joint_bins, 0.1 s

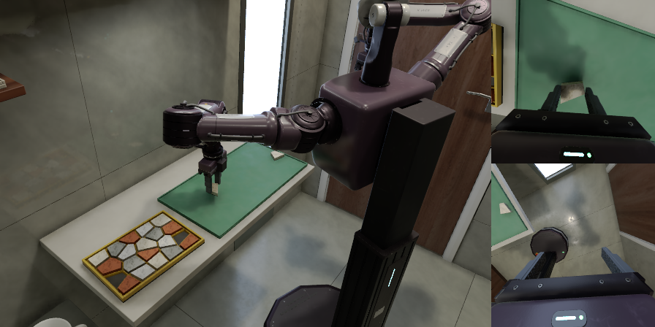R joints 8 132 6 123 -75 43 128, 355 -365 313, 0 0 -100, 0 -100 0, 110. L joints 109 69 -126 119 -71 -3 -14, 383 308 64, 0 -1 -100, 47 -88 0, 47. Torso joints 752. Base. Camera -572 862 908, 67 -48 -56, -56 -82 3

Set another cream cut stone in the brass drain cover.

128 128 128 128 128 128 128 255 132 150 127 129 122 125 96 86 128 128 128 128
